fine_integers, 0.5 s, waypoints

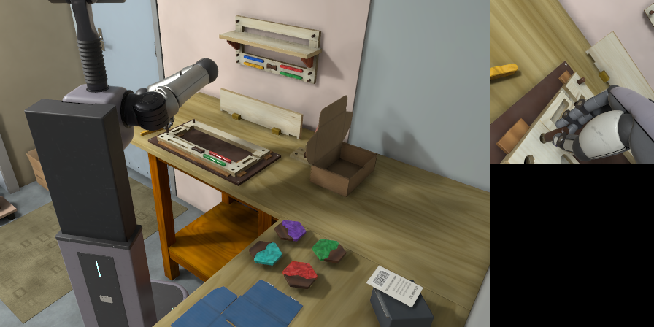R 446 -52 952, 5 -3 -100, 87 -49 6, 4, tips 13 30 105, 20 46 106, 6 47 105, -9 36 47. Base. Camera -1026 -652 1728, 84 14 -53, 17 -98 1
44554,-5221,95186,26653,15604,415,351,1277,2998,10455,1997,4565,10577,564,4651,10526,-903,3557,4662,0,0,0

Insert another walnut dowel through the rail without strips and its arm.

44681,-5269,93959,26758,15509,370,0,1352,4185,10081,1828,3894,10320,523,4212,10303,-905,3560,4655,8,10,0
